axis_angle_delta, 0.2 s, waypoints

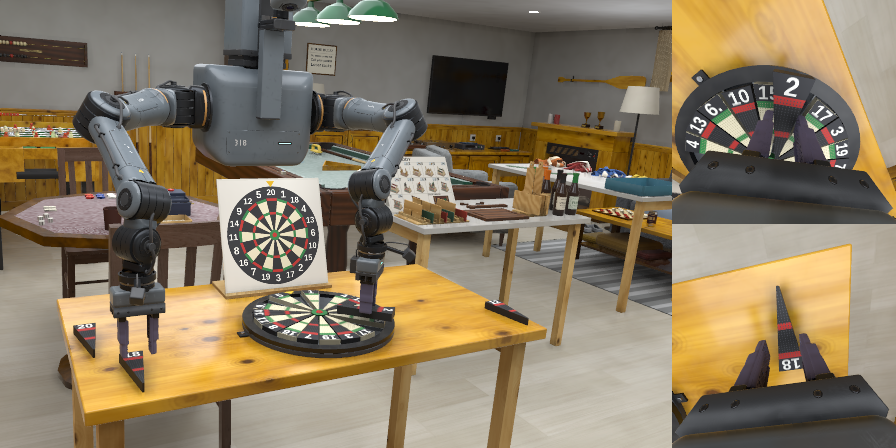R 574 -441 55, 6 0 -100, 0 -100 0, 43. L 558 88 74, 1 1 -100, 73 -69 0, 31. Base. Camera 1705 -656 586, -85 48 -23, 47 88 7

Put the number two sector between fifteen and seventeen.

right position: 0.2 -0.4 -0.1; rotation: -0.06 -0.42 -0.91 1.0
left position: 0.0 -1.4 -0.1; rotation: 0.00 -0.01 -1.00 8.8; gripper: 2.7
base: 0.0 0.0 0.0
